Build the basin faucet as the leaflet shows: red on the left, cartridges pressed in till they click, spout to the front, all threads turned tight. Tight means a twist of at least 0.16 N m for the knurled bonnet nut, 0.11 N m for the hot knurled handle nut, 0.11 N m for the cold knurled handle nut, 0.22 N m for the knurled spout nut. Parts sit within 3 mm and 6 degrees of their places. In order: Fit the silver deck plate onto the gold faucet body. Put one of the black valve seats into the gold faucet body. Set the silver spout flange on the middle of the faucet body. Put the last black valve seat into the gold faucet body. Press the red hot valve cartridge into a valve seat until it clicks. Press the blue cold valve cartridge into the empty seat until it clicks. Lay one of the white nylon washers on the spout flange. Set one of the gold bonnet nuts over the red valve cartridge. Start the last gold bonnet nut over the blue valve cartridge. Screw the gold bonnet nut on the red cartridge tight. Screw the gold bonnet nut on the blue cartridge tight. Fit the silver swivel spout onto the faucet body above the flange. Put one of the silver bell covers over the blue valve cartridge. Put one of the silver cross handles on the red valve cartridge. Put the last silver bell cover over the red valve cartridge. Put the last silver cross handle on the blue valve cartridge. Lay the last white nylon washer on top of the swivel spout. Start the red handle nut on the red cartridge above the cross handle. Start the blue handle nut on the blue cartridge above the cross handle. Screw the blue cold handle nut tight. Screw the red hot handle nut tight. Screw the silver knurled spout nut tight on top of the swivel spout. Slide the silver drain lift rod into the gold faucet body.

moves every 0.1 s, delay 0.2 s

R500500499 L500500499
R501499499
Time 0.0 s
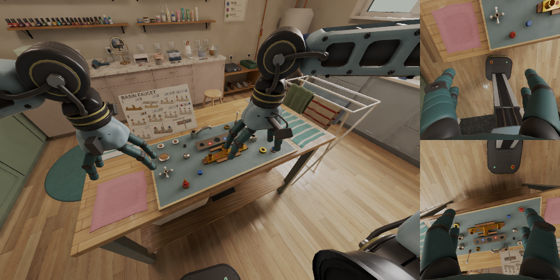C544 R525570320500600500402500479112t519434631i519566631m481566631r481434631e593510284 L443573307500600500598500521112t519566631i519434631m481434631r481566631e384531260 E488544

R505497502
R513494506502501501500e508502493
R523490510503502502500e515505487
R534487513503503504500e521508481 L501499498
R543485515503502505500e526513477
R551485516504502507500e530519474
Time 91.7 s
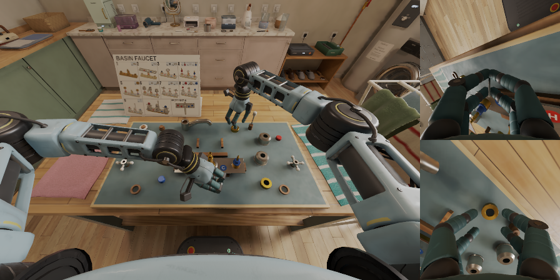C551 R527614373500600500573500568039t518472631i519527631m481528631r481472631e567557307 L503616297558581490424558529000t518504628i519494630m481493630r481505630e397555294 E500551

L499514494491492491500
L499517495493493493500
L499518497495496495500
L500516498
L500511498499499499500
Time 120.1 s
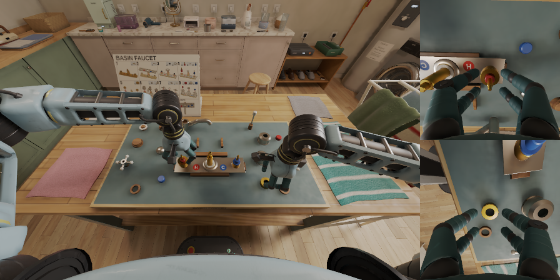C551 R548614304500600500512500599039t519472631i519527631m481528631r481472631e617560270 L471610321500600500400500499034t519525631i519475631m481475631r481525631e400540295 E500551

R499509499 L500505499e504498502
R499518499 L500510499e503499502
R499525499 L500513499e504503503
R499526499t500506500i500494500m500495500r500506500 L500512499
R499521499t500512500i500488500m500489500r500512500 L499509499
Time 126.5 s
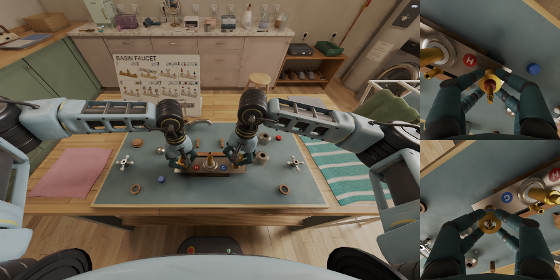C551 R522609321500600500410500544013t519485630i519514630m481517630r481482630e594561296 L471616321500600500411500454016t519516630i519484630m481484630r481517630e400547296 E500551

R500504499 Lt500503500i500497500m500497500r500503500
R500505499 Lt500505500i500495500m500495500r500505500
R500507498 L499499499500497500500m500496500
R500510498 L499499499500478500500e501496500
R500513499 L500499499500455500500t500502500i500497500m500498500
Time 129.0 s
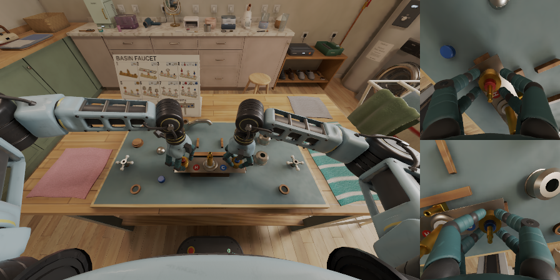C551 R522616321500600500590500457012t519486629i519514630m481517630r481483630e593571294 L471616321500600500529500596032t519524631i519476631m481476631r481524631e401544296 E500551

R500500498500570500500 L500499499500431500500
R500500498500570500500 L499499499500431500500
R500501498500569500500 L499499499500431500500
R499501498500569499500e499499501 L500500499500430500500e502497501
R499500499500570499500 L500500499500430500500
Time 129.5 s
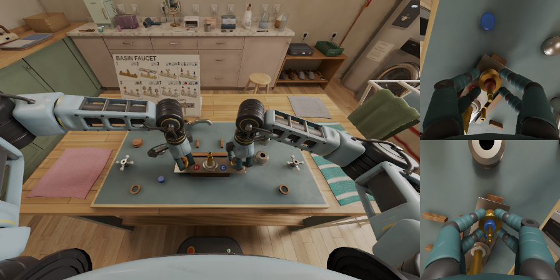C551 R522616321500600500509500400012t519486629i519514630m481517630r481483630e592574293 L471616321500600501432499574032t519524631i519476631m481476631r481524631e401543296 E500551

R499500499500570500500 L500500499500434500500t500494499i500505500m500506500r500495500
R499500499500570500500e498504500 L500499499500454500500i500511500m500511500r500490500
R499501499500570500500 L500499499500476500500t500494500m500510500r500490500
R499501499500570500500 Lt500496500i500504500m500505500r500495500
R499500499500566500500 Lt499500500m500501500r500499500
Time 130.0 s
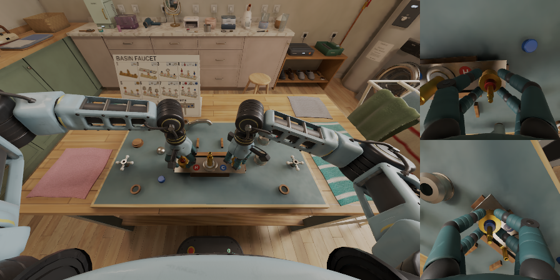C551 R522616321500600500425500434012t519486629i519514630m481517630r481483630e592575294 L471616321499600500400499504021t519519631i519481631m481482631r481519631e402542297 E500551

R499500499500547500500 Lt500496498i500507497m500509497r500492497
L499500499500504499500t500491496i500515494m500516493r500484493
L499500499500523499500t500488495i500519492m500521491r500480491
L499500499500545500500m500519492
L500499499500561500500m500518492e502500501
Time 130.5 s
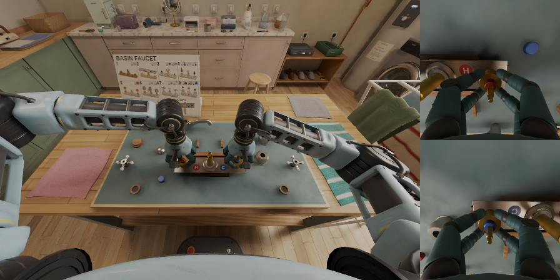C551 R522616321500600500400500500012t519486629i519514630m481517630r481483630e591577293 L471616321500600500400500503016t519516630i519484630m481485631r481517631e401542296 E500551

L500499499500567500500
L500499499500569500500
L500499499500570500500t499491497
L500499499500570500500
L500499500500570500500e499500500
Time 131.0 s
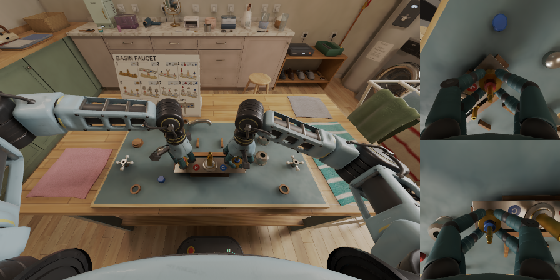C551 R522616321500600500400500500012t519486629i519514630m481517630r481483630e591577293 L471616321500600500449500586015t519516629i519485630m481485631r481516630e401543296 E500551

L500499500501570500500
L500499500501570500500
L500500499501570500500
L500499499500570500500
L500499499500570500500e500500500
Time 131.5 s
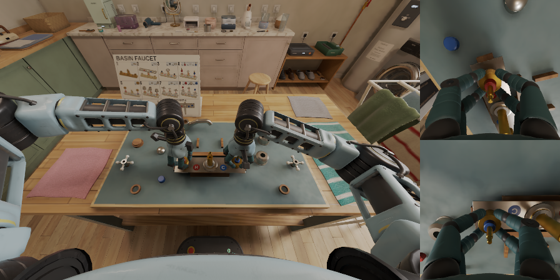C551 R522616321500600500400500500012t519486629i519514630m481516630r481483630e591577293 L471616321500600500549500587015t519516630i519485630m481485631r481516630e401544296 E500551

L500499499500570500500
L500499499500570500500
Ri501489495m501484493r501519492 L500499499500569499500
L501499499500569499500e500501500
L501500499500570499500
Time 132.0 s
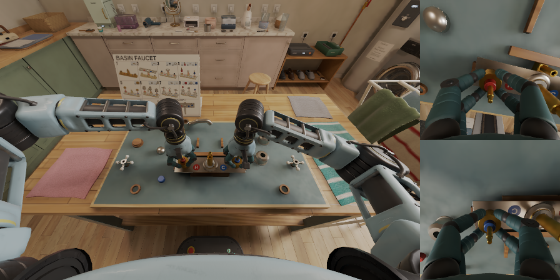C551 R522616321500600500400500500012t519486629i519514630m481516630r481483630e591577293 L471616321500600500600500502015t519516630i519485630m481485631r481516630e401545296 E500551

L501500499500570500500
L501499498500570500500
L501499498500570500500e499500500
L500499498500570499500
Ri501489496m501485494r501519492 L500499498500570500500
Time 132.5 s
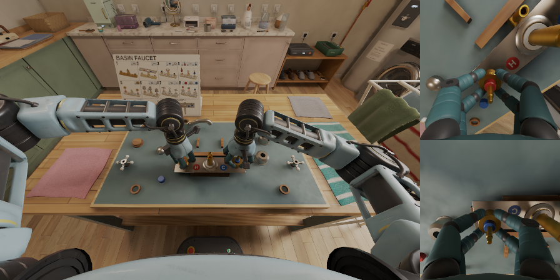C551 R522616321500600500400500500012t519486629i519514629m481516629r481483630e591577293 L471616321500600500552500415015t519516630i519485630m481485631r481516630e401545296 E500551

R500500499i501489496m501485494r501519492 L500500498500570500500
Rt499505499i501489496m501485494r501519492 L500499498500570500500e502501501
Ri501489496m501485494r501519492 L500499498499570500500
Ri501489496m501485494r501519492 L500499498500570500500
Rt499505498i501489495m501484493r501519491 L500499499500566500500
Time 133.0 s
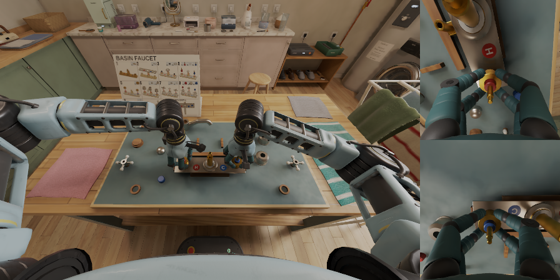C551 R522616321500600500400500500012t519486630i519514630m481516630r481483630e591577293 L471616321500600500452500412015t519516630i519485630m481485631r481516630e401546296 E500551

Ri501489495m501484493r501519491 L500499499500546500500
Ri501489496m501484494r501519492 L500499499500524500500
Rt499503499i501492497m501487495r501516493
Rt499502500i501494498m501489496r501514495 Lt500495499i500512495m500513495r500488496
Rt499503499i501492497m501487495r501516494
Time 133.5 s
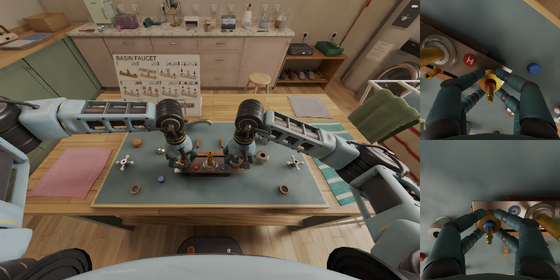C551 R522616321500600500400500500012t519486630i519514630m481517630r481483630e591577293 L471616321500600500410500456015t519516630i519485630m481485631r481516630e400547296 E500551

Rt499505498i501490496m501485494r501518492
Rt500503499i501495498m501492497r501509497 Lt500497499i500506498m500506498r500493498
Rt500499500i500500499m500499500r500500499 Lt500500499i500501500m500499500r500499500
Rt500497500i500502500m500502500r500498500 Lt500502500i500498500m500498500r500502500
Rt500495500i500504500m500504500r500496500 Lt500504500i500496500m500496500r500504500
Rt500495500i500505500m500505500r500496500 Lt499506501i500494500m500493500r500506500
Lt499507501i500493500m500492500r500506500
Lt499504501
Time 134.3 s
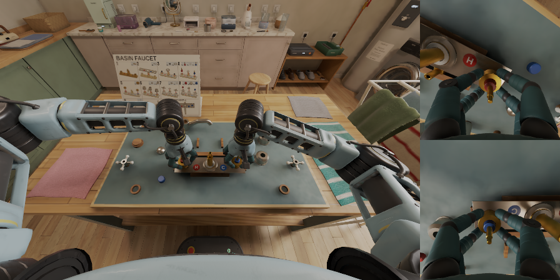C551 R522616321500600500400500500020t519481630i519518630m481520630r481479630e591577293 L471616321500600500410500456023t519520630i519481631m481481631r481520631e400547296 E500551

Rt500498501i500503501r500500501 Li500497500m500497500r500502500
R500500499500488500500t500497501i500503501m500501501r500500501 L500500498500488500500e503496501
R500500499500466500500i500503501r500499501 L500500498500466500500m500501500
R501499499500446500500i500503501m500501501 L500500499500446500500
R501499499500436500500 L500499499500436500500
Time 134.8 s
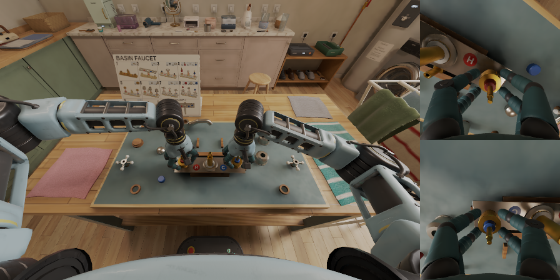C551 R522616321500600500401500486028t519477631i519522630m481523631r481477631e591577293 L471616321500600500418500443032t518524631i519476631m481475631r481524631e401546296 E500551

R501499499500432500500 L500499499500432500500
R500499499500431500500 L500499499500431500500
R500500499500431500500 L500500499500431500500e500497500
R500499500500431500500 L500500499500431500500
R500499500500431500500 L500500499500431500500
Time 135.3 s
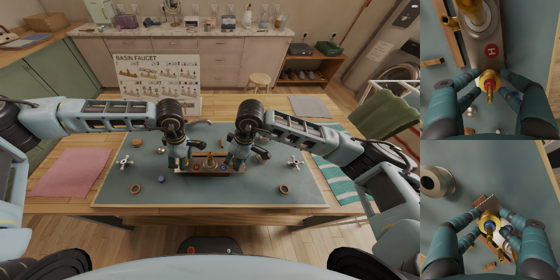C551 R522616321500600500458500409031t519477631i519524631m481524631r481476631e592573294 L471616321500600500502500400032t518524631i519476631m481476631r481524631e401546296 E500551

R500499500500431500500 L500499498500431500500
R500499499500431500500 L500499498500431500500
R500500499500431500500 L500499499500431500500e500499500
R500499499500431500500 L500500499500431500500
R500500499500431500500 L500500499500431500500
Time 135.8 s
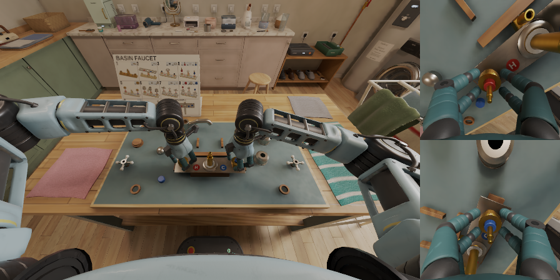C551 R522616321501600500556500417031t519477631i519524631m481524631r481476631e593570294 L471616321500600499587499451032t518524631i519476631m481476631r481524631e401545296 E500551

R500499499500431500500 L500500499500431501500e502497501
R500499499500431501500 L500499499500431501500
R500499499500431501500 L500499499500431501500
R500499499500431500500 L500499499500431500500
R500499499500431500500 L500500499501431500500e501496500
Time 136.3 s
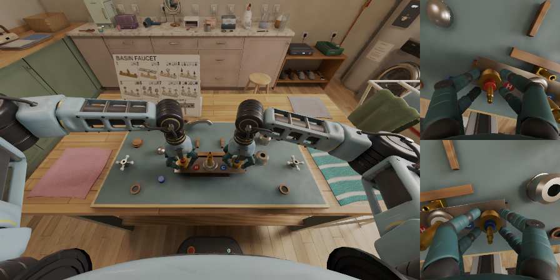C551 R522616321500600500600500506031t519477631i519524631m481524631r481476631e594568295 L471616321500600500587500549032t518524631i519476631m481476631r481524631e401544296 E500551

R499500499500431500500 L500500499500431500500
R500500499500431500500 L500499499500431500500
R500499499500431500500 L500499499500431500500
R500499499500431500500 L500500499500431501500
R500499499500431500500 L500500499500431500500
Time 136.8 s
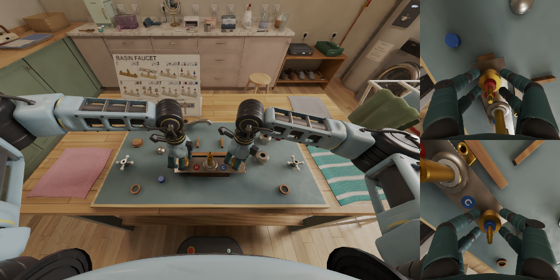C551 R522616321500600500547500589031t519477631i519524631m481524631r481476631e594565295 L471616321500600500502500600032t518524631i519476631m481476631r481524631e401543296 E500551

R500499499499431500500 L500500499500431500500e502497501
R500499499499431500500 L500499499500431500500
R500500499499431500500 L500499499500443500500t500489500i500511500m500510500r500489500
R500500499500431500500 L500499499500465500500t500496499i500505499m500505499r500495499
R500499499500443500500t500510500i500490500m500490500r500510500 Lt500496500i500503500m500504500r500496500
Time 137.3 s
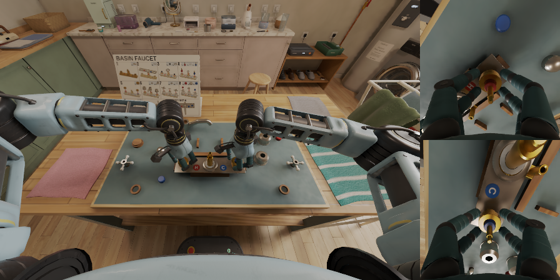C551 R522616321500600500448500585031t519477631i519524631m481524631r481476631e594564295 L471617321500600500417500556030t518523631i519477631m481477631r481523631e401543296 E500551

R500499499500465500500t500503500i500494499m500494499r500505499 Lt500499500i500505500m500505500
Rt500503500i500496500m500496500r500504500 L500500499500499500500t500499500i500504500
Rt500501500i500499500
Rt500506498i500492498m500493498r500508498 Lt500496499i500503499m500504499r500495499
Rt500511496i500484494m500485494r500516494 Lt500491497i500510496m500511495r500487496
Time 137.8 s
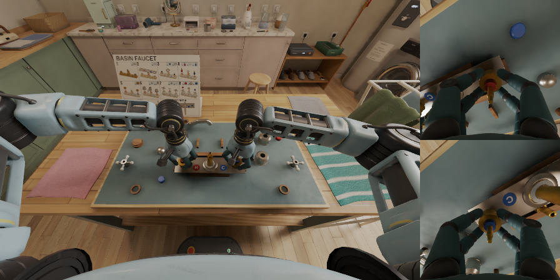C551 R522616321500600499413500549022t519481631i519519631m481519631r481481631e594563296 L471616321500600500410500544020t518519631i519483631m481483632r481519631e401543296 E500551

Rt499513495i500479492m500480492r500520492 Lt500486495i500517493m500518492r500481492
Lt500486495i500518492m500519491r500481492
R500499499500513500500m500483493 L500499499500513500500t500488495
R500499499500535500500i500482492 L500499498500535500500
R500499499500554500500 L500499498500555500500
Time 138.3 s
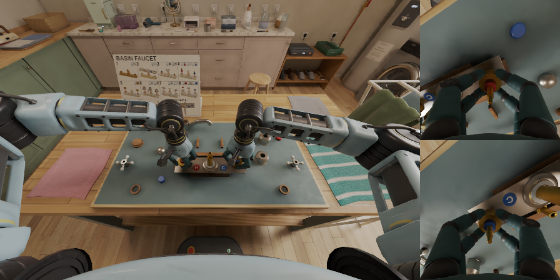C551 R522616321500600499415500552015t519485630i519516631m481515630r481484630e594563295 L471617321500600500412500548015t519516630i519485630m481485631r481516630e401543296 E500551

R500499499501565500500 L500499498500566500500e500500500
R500499499501568500500e502501499 L500499499500570500500
R500499499501570500500 L500499499500571500500
R500499499500570500500 L500499499500571500500
R500499499500570500500 L500499499500571500500
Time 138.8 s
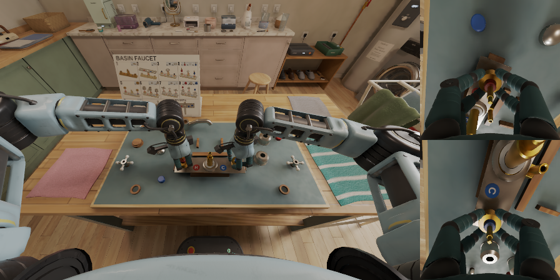C551 R522616321500600500488500599015t519484630i519516630m481515630r481484630e594564295 L471617321500600500485500599015t519516630i519485630m481485630r481516630e401543296 E500551

R500499499500570500500 L500499499500571500500
R500499499501570500500 L500499499500571499500e500500500
R500499499501570500500 L500499499500572499500
R500499499501570500500 L500499499501572499500
R500499499500569500500 L500499499501571500500
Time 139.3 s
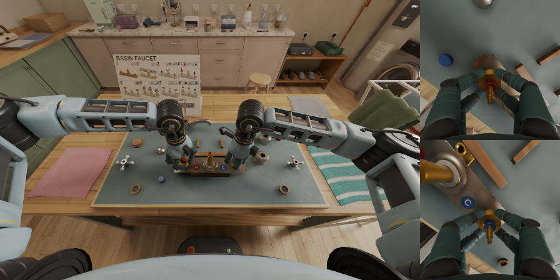C551 R522616321500600500573500568015t519484630i519516630m481515630r481484630e594566295 L471617321500600499572500570015t519515630i519485630m481485630r481516630e401545296 E500551

R500499499500569500500 L500499499501571500500
R500499499500570500500 L500499499500571500500e502501501
R500499499500570499500 L500499499500571500500
R500499499500570499500 L501499499500571500500
R500499499500570499500 L501499499500571500500
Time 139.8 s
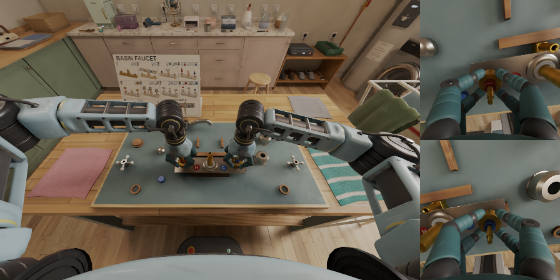C551 R522616321500600500592500462015t519485630i519516630m481515630r481484630e593569294 L471617321500600500592500461014t519515630i519485630m481485630r481516630e401545296 E500551

R500499499501570500500 L501499498500571500500e502500501
R500499499501570500500 L501499498500572500500
R500499499500570500500 L500499498500565500500
R500499499500570500500 L500499498500554500500t499490497i501518492m501518492r501483493
R500499499500570500500e498504500 L500499499499539500500
